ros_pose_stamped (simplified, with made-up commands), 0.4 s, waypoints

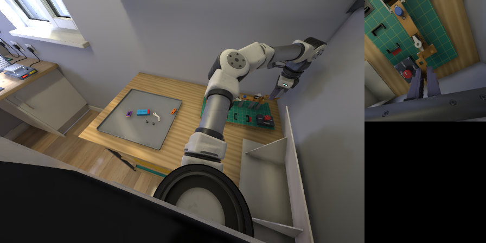R 830 -268 143, 0 0 -100, 97 -26 0, 9. Base. Head 18 54. Camera 240 22 571, 56 18 -81, 31 -95 0
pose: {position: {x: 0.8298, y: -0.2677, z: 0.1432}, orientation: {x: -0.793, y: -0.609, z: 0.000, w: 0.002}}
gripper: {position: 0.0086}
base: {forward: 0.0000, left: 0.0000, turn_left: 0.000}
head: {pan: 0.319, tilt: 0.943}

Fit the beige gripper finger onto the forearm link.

pose: {position: {x: 0.8295, y: -0.2675, z: 0.1304}, orientation: {x: -0.793, y: -0.609, z: 0.000, w: -0.002}}
gripper: {position: 0.0000}
base: {forward: -0.0003, left: 0.0000, turn_left: 0.000}
head: {pan: 0.308, tilt: 0.944}
